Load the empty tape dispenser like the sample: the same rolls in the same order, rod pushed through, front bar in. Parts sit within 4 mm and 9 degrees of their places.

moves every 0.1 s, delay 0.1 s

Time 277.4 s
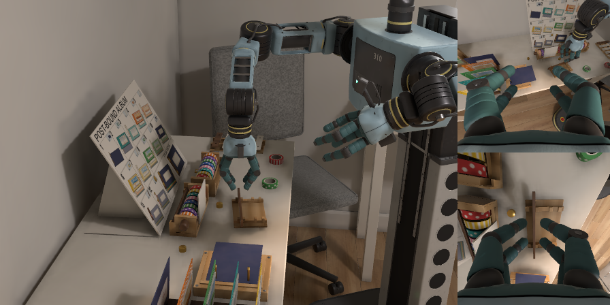C524 R509681606500600500600500503019t518482631i519517631m481518631r481482631e522606679 L553622535422553532538500593056t519536631i519464631m481464631r481536631e671588535

R500500502
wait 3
R501503497
R502507492
R502514486
R502518482
R502521483
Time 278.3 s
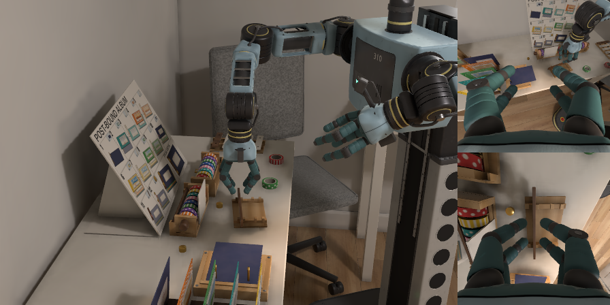C524 R509684603500600500600500503019t518482631i519517631m481518631r481482631e523608677 L553622535422553532538500593056t519536631i519464631m481464631r481536631e671588535

R501521488
R501518494
R501513498
R501508500
hold
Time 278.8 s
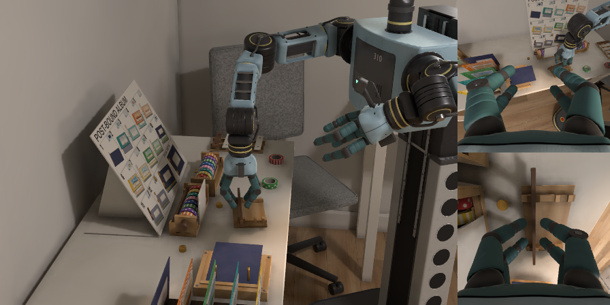C524 R510691599500600500600500503019t518482631i519517631m481518631r481482631e525613671 L553622535422553532538500593056t519536631i519464631m481464631r481536631e671588535

hold
Rt500505500i500496500m500495500r500505500
hold
Rt500505500m500495500r500505500
Rt500506500i500496500m500495500r500505500
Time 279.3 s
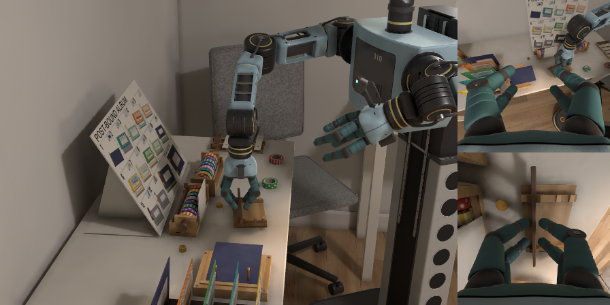C524 R510692599500600500600500503012t518487631i519515631m481514631r481486631e525613671 L553622535422553532538500593056t519536631i519464631m481464631r481536631e671588535

Rt500505500i500496501m500495500r500505500
Rt500506500m500495500r500505500
Rt500501500i500496500m500497500r500505500
Ri500494500m500500499r500501500
Rt500506497i500491496m500491496r500508496
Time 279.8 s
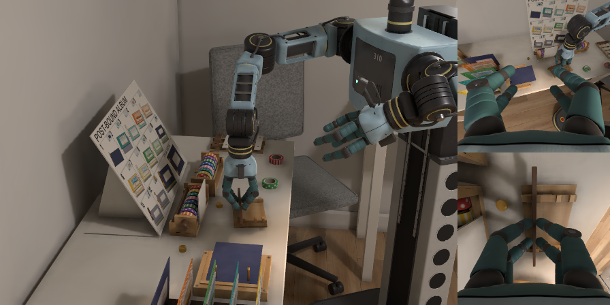C524 R510692599500600500600500503004t518491632i519511632m481510632r481491632e525613671 L553622535422553532538500593056t519536631i519464631m481464631r481536631e671588535

Rt500513494i500484492m500483492r500516492
Rt500517491i500479487m500477487r500522487
Rt500516492i500479488m500478488r500521488
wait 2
R501495501
R501490503
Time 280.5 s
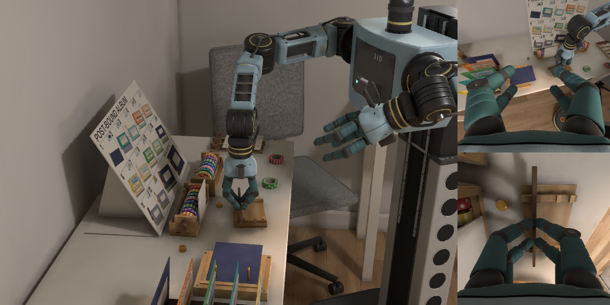C524 R510692599500600500600500503000t518493631i519509631m481509631r481492631e525613671 L553622535422553532538500593056t519536631i519464631m481464631r481536631e671588535

R500482508500501501500
R498476517500502503500
R495474532500503505500e491474532
R492475548500504507500
R490479562500506509500
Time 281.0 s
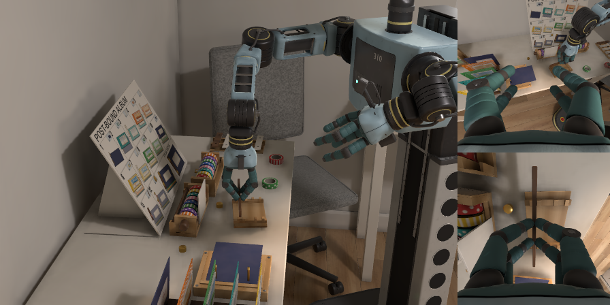C524 R509685603497600500600503501000t518493631i519509631m481509631r481492631e523609676 L553622535422553532538500593056t519536631i519464631m481464631r481536631e671588535

R489483570501506510500
R487488574501507511500
R485492573501507510500
R484497570501507510500
R484502563501506509500
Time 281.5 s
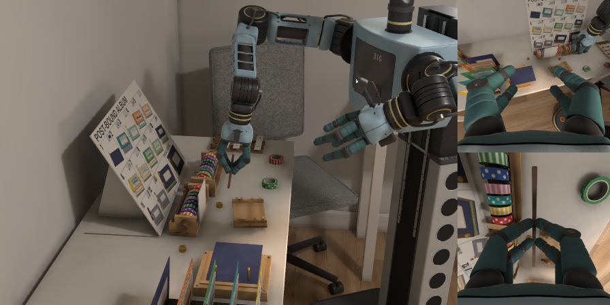C524 R504679628483599500598517493000t518493631i519509631m481509631r481492631e521599700 L553621535422553532538500593056t519536631i519464631m481464631r481536631e671588535

R485508549502504507500
R487513533501503505500
R490514518
R493511508
R497507503
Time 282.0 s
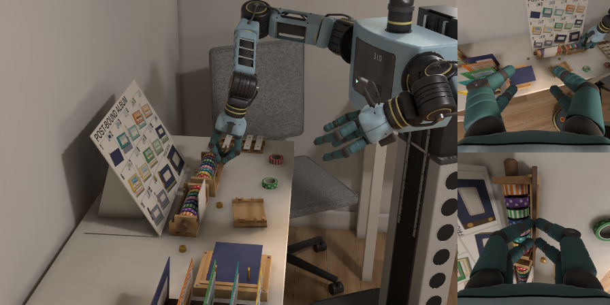C524 R498682646475597502596525488000t518493631i519509631m481509631r481492631e524599715 L553621535422553532538500593056t519536631i519464631m481464631r481536631e671588535

R499503501
hold
hold
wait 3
R499500499
R498500496
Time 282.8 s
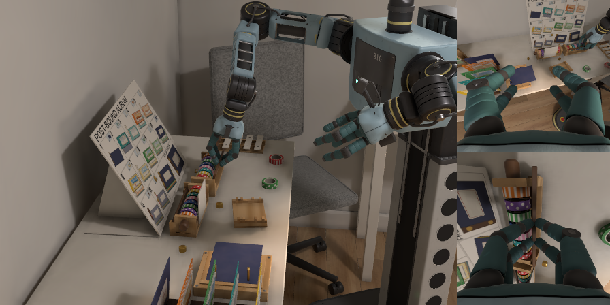C524 R497683647474597503596526488000t518493631i519509631m481509631r481492631e524600715 L553622535422553532538500593056t519536631i519464631m481464631r481536631e671588535

R497501493
R496502492501499500500e497498488
R497503494
R498504497
R499505500
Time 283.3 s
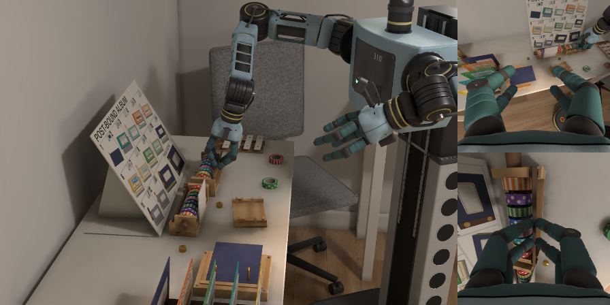C524 R495684644474597503596526489000t518493631i519509631m481509631r481492630e523600711 L553622535422553532538500593056t519536631i519464631m481464631r481536631e671588535

R500506500
R500507500
R501507500
hold
hold
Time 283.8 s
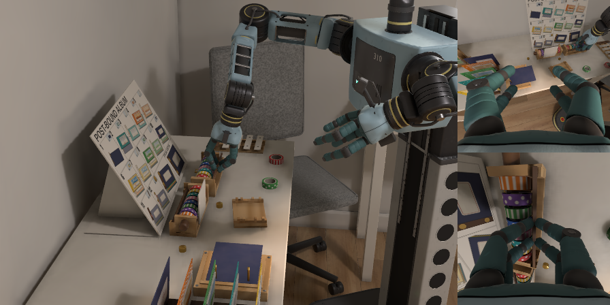C524 R495687644474597503596526489000t518493631i519509631m481509631r481492630e523601711 L553621535422553532538500593056t519536631i519464631m481464631r481536631e671588535

Rt500514493i500478488r500521488
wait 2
Rt500507497i500489495m500489495r500511495
R501499500t500501500i500501500m500501500r500501500
Rt500498500i500502500m500502500r500498500
R502498500t500496500i500504500m500504500r500496500
R502495500t500493500i500505500m500505500r500494500
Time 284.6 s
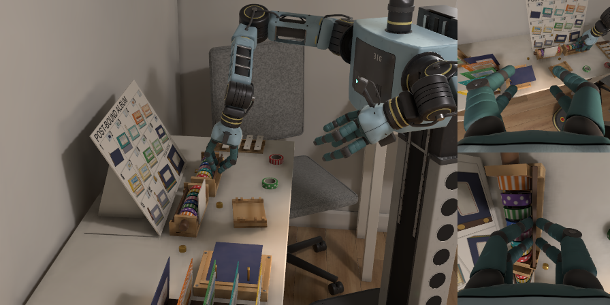C524 R495687644474597503596526489003t518492631i519511631m481511631r481491631e523601710 L553621535422553532538500593056t519536631i519464631m481464631r481536631e671588535

R503492501t500493500i500505500m500505500r500494500
R503489501t500496500i500502500m500503500r500496500
R503489501
R502492501
R501495501
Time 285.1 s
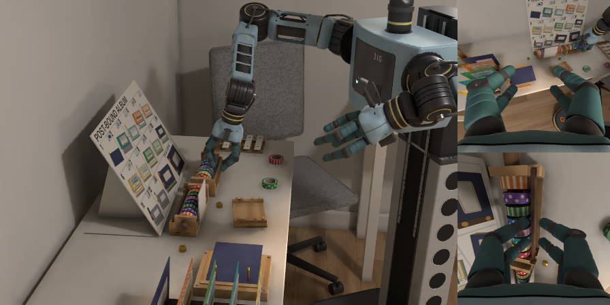C524 R496684644474597503596526489015t518484631i519516631m481516631r481485631e523600711 L553622535422553532538500593056t519536631i519464631m481464631r481536631e671588535

hold
hold
hold
R501494502
R502487502499500501500t500494500i500506500m500506500r500494500
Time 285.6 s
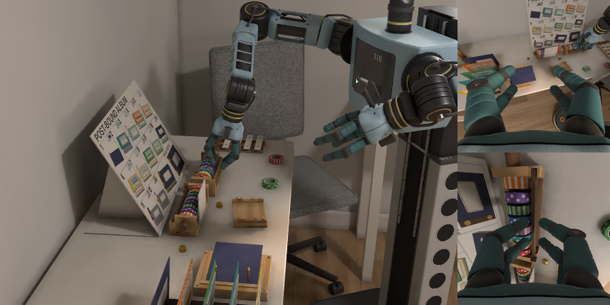C524 R496683644474597503596526489015t518484631i519516631m481516631r481484631e523600711 L553622535422553532538500593056t519536631i519464631m481464631r481536631e671588535

R506473504497500502500t500482500i500518500m500518500r500482500
R513461508495500503500t500480500i500520500m500520500r500480500
R521448513491499504500
R529441517488499506500e525481550
R533438520486498507500e532484555
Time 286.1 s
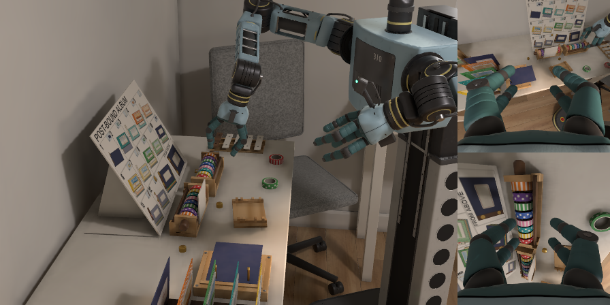C524 R500670646471596497595529487053t518465631i519534631m481534631r481466631e526596718 L553622535422553532538500593056t519536631i519464631m481464631r481536631e671589535

R534440520486498507500
R529451517488498506500
R522463513491499504500
R513478508
hold
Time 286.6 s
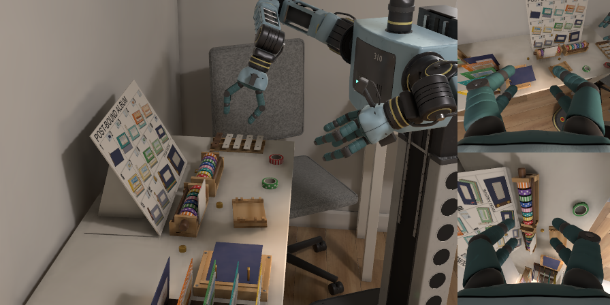C524 R511650652463591481592535484056t518464631i519536631m481536631r481464631e538592738 L553621535422553532538500593056t519536631i519464631m481464631r481536631e671589535

hold
hold
hold
hold
hold
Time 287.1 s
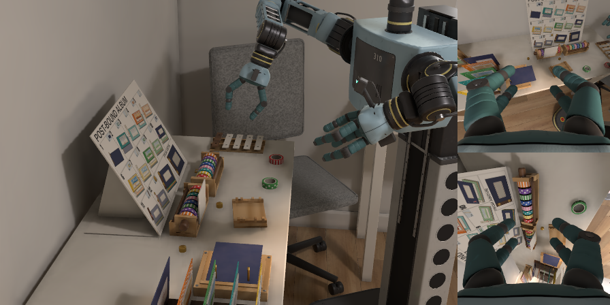C524 R511648653463591480592535484056t518464631i519536631m481536631r481464631e540592740 L553622535422553532538500593056t519536631i519464631m481464631r481536631e671588535

hold
hold
hold
hold
hold
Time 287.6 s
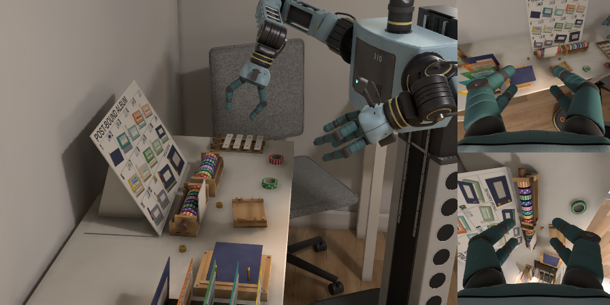C524 R511648653463591480592535484056t518464631i519536631m481536631r481464631e540592740 L553622535422553532538500593056t519536631i519464631m481464631r481536631e671588535

done
